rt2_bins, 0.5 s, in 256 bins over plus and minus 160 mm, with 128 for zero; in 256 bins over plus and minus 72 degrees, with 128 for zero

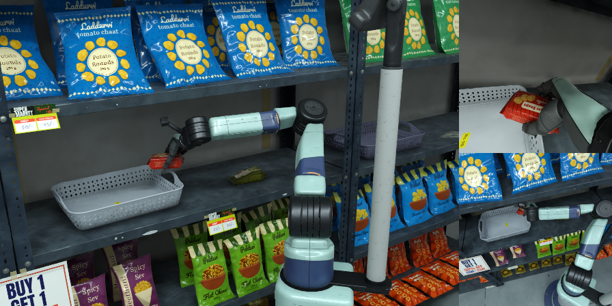R 530 -226 135, 56 -5 -83, 24 -95 22, 66, tips 16 5 125, 21 93 127, 4 79 125, -12 83 121, -28 100 105. Camera -73 1259 658, 24 -92 -30, -97 -24 -2

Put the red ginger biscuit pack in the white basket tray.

0 201 188 127 128 128 147 118 128 128 128 128 128 128 128 128 128 128 128 128 128 128 128
